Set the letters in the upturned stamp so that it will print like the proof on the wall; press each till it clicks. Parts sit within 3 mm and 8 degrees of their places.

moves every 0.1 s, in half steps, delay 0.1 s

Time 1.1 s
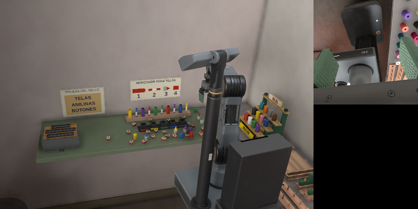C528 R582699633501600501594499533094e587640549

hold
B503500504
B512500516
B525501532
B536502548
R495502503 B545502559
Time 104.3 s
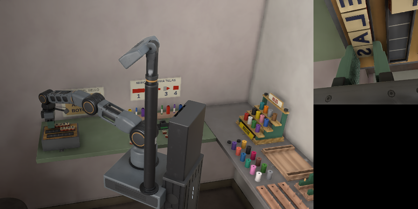C528 R351755646499600501524501403023e426696607

R500518500
R500498500
R500494500
hold
hold
hold
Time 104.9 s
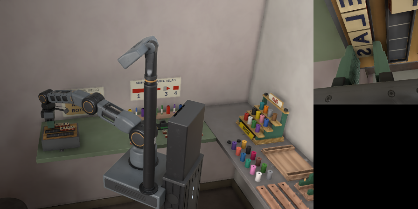C528 R351755646500600500524500403023e426695607

R500498500500500500510
R500502500
hold
hold
hold
R502502499
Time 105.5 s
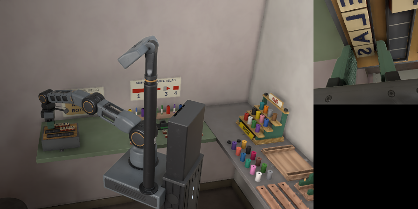C528 R351755646499600500524500403033e426695607

hold
hold
hold
R500488500
R504476503
R515464506500502500500
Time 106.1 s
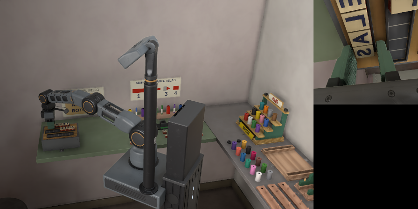C528 R351754646499600500524500403033e426694607

R532462512500506500500
R560468522500512500500
R584482532500516500500
R604492539499520498500
R612498541499522498500
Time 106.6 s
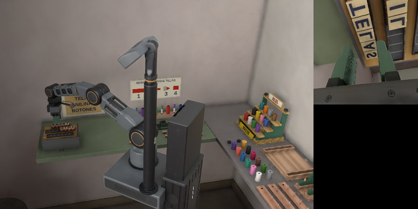C528 R363747650499600500516500401033e434679607

R615500544502524499500
R617500543502524499500
R617504543499524498500
R615510544499522498500
R615518544500522500500
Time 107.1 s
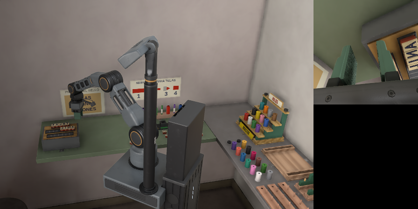C528 R393747661500600500495500400033e451663610

R615524544500522500500
R615528544499524498500
R615532544501524497500
R615536544502522499500
R615538544500522500500
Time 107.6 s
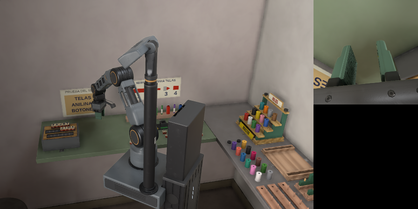C528 R423754672500600500475500403033e464658614

R614538545500524500500
R613538543499524498500
R614536542501522497500
R609534540502520499500
R592528534500518500500
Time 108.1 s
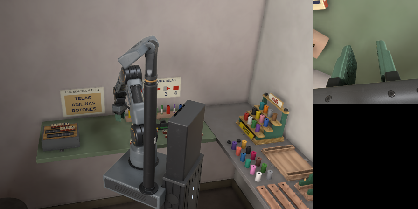C528 R454764684500600500455500411033e475660622

R570524528500514500500
R542516518502508499500
R523510508502504499500
R508504502
hold
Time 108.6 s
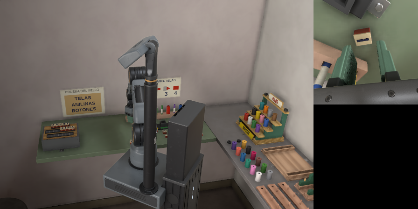C528 R470769690499600500446500416033e482663627

hold
hold
R498510501
R498520501500502500500
R498526501
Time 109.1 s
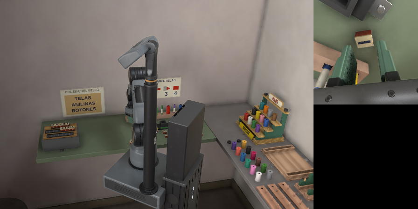C528 R470771690500600500446500416033e482664628

R499524498500500500467
R500518500
R500510500
R500504500
hold
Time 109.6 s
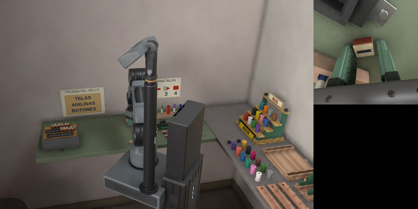C528 R470775690500600500445500416029e482666630

hold
hold
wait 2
R500486500
R497470499
R484450493500496500500
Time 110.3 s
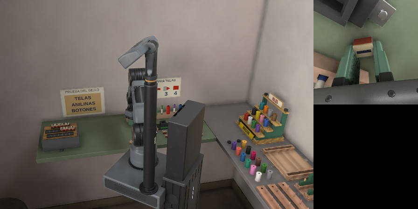C528 R470775690500600500445500416023e482666630

R466434484500492500500
R438422470499488498500
R415420458497482499500
R396428448498478501500
R387442444498476501500
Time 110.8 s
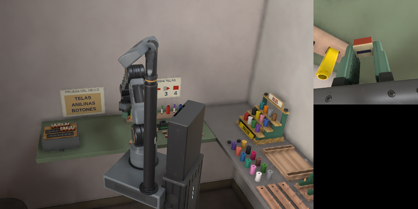C528 R458757684500600500453500412023e478657619

R382462439500474500500
R380482440500474500500
R380496440498474501500
R381500442498474501500
R380502440498474501500
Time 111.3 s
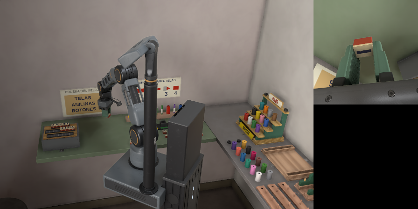C528 R428748669501600500474500403023e467653610

R382502439501474502500
R380502440501474502500
R381500442498474501500
R381502442498474501500
R381502442498474501500
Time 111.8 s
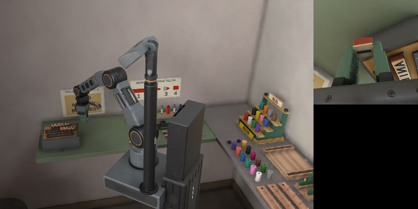C528 R396748653500600500498500400023e453659605

R383502441501474502500
R389502444501476502500
R405502452500480500500
R425502464498484501500
R454506479499490503500
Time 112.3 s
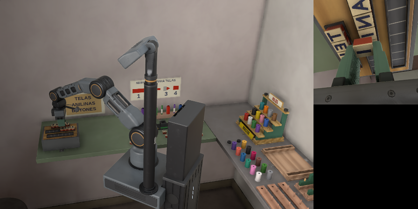C528 R367748639501600500519500402023e437670601

R478510489501494502500
R494508497500498500500
hold
hold
R501500502
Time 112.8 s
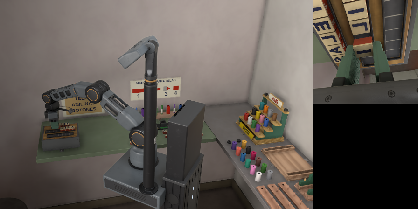C528 R361750635500600500525500403023e433675601

hold
R500506500
R500512500
R501518502
R501518502
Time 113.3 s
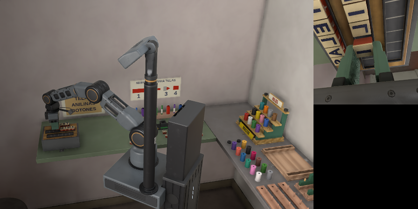C528 R361752636500600500525500403023e433676601

R503518501
R503518501
R501522502
R500524500
R500530500
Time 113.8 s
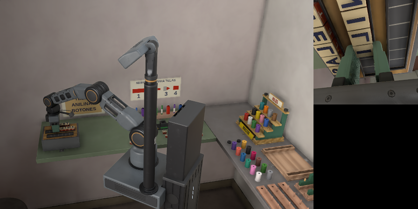C528 R361756636500600500524500403023e432677601

R501538502
R501540502
R500538500
R500518500
R500500500
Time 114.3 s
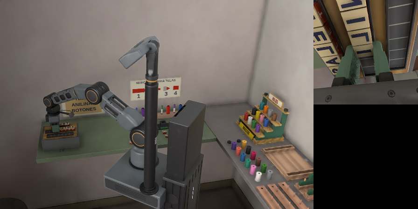C528 R361756636500600500524500403023e432677602

R500494500
hold
hold
hold
R500500500500500500510
R501504502
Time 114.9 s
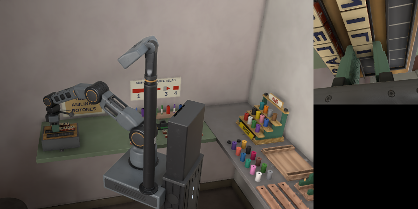C528 R361755636500600500524500403023e433676601

hold
hold
hold
hold
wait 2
R499490498500500500495
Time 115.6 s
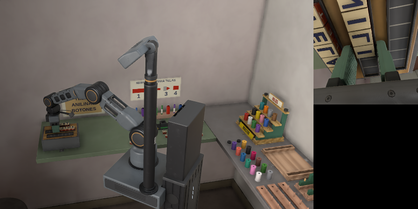C528 R361756636500600500524500403033e433677602

R502478499
R504468500
R515470503
R540478506
R566490507500502500500
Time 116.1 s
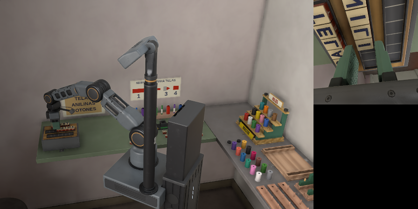C528 R363750636500600500524500403028e434674601

R593496511
R613498515500502500500
R628498516
R631500514500502500500
R631500514
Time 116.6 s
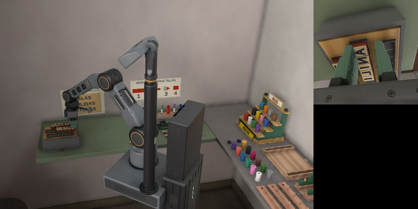C528 R391749639499600500523500403028e450658600

R630500517501502497500
R630500517
R632500516499502498500
R630498517
R630498517500502500500
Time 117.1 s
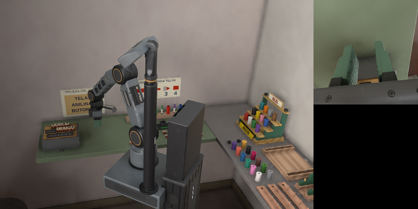C528 R425749643499600500521500402028e469647596

R630500517
R630500517
R631500519501502497500
R630500517
R630500517499502498500
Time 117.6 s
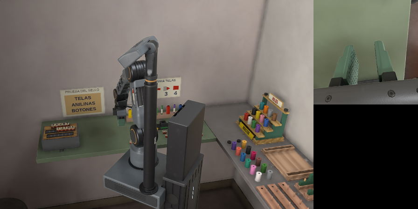C528 R460749647499600500520500402028e483642591

R631500519500502500500
R631504519
R631510519501502497500
R631518519
R632524521499502498500
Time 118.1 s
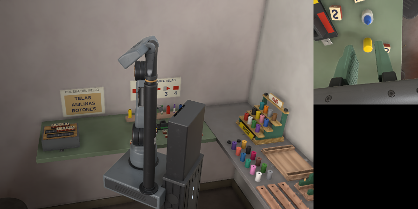C528 R494751651499600500518500402028e492641591

R633530518500502500500
R632532521
R632534521501502497500
R634534520
R633534518
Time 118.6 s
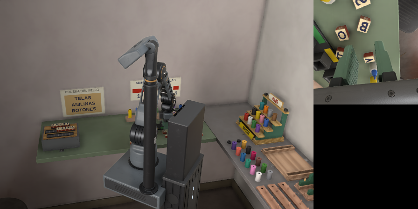C528 R528759655499600500516500401028e504646602

R626532517502502499500
R607528516
R586524514
R553518510499500498500
R528512505
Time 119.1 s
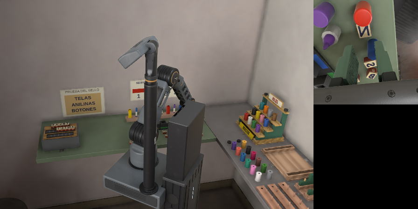C528 R555766659499600500515500401028e520655610

hold
R504502503
R501500502
hold
R500502500
R500510500
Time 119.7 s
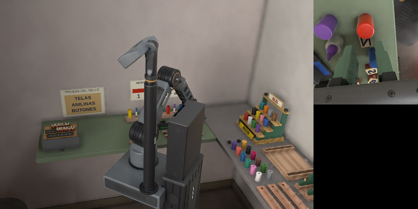C528 R558767659500600500515500401028e522657612

R502518499
R502522499
R502524499
R500524500
R499524498500500500472
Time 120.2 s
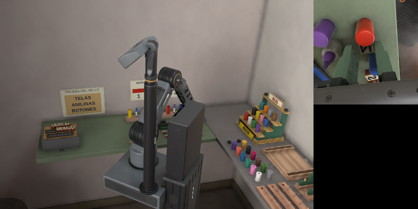C528 R558771659500600500515500401028e524659614

R500518500
R500510500
hold
hold
hold
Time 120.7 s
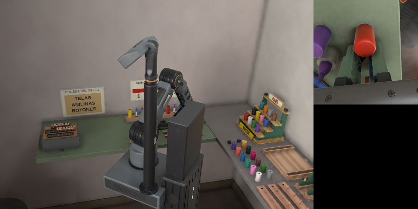C528 R558775659500600500515500401018e525661615

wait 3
R500488500
R500474500
R498454501
R496442500
R482438501
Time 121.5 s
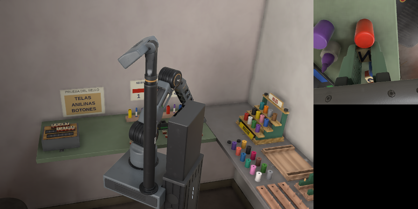C528 R558770659500600500515500401018e524658613

R463444500
R432462501
R405478502
R385492502
R373498502
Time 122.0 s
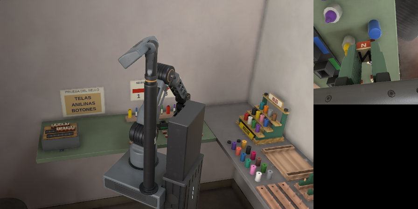C528 R544758659500600500515500401018e513650606

R368500500
R366500501
R366500501
R367502503
R367504503
